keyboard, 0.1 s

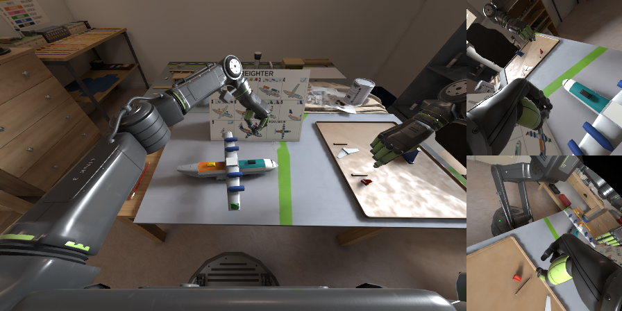R 467 390 302, -1 100 0, -92 -1 -38, 8, tips 15 30 124, 15 63 125, 6 44 74, -10 40 66, -21 39 60. L 82 381 452, 0 100 0, -97 0 24, 0, tips 15 -40 120, 24 -47 124, 5 -47 123, -10 -42 59, -22 -40 53. Base. Head 0 49. Camera 531, 0 76 65, 100 0 0

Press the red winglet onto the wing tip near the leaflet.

R> d5 f15 q1 L> thumb -1 5 4 index 1 -3 3 middle 1 -3 2 ring 0 -1 -3 little 0 0 -2
